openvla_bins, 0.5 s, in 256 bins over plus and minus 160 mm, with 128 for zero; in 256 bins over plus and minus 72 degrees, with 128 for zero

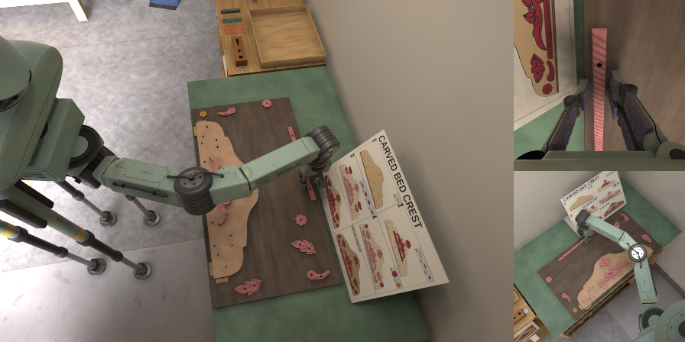R 175 31 1076, -3 44 90, -97 20 -13, 28. Base. Camera 1004, 3 -44 -90

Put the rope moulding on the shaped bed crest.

128 128 128 128 128 128 0 128 128 128
